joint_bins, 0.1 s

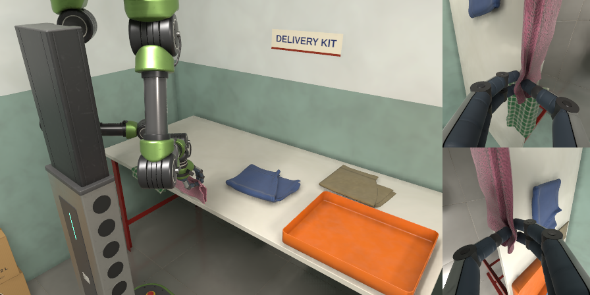R joints -40 -27 112 -1 -83 40, 331 -90 954, 67 0 -74, 74 1 67, 1, tips 0 -15 143, 12 2 146, -12 3 147. L joints -37 -29 113 -1 -83 38, 328 109 954, 67 1 -75, -74 -1 -67, 2, tips 0 16 144, 12 -3 148, -12 -3 147. Torso joints 843. Base. Camera -517 -1016 1704, 66 62 -43, 67 -74 -2

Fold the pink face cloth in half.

125 127 123 128 134 131 0 128 128 128 128 128 128 128 128 128 125 128 122 128 134 131 0 128 128 128 128 128 128 128 128 128 128 128 128 128
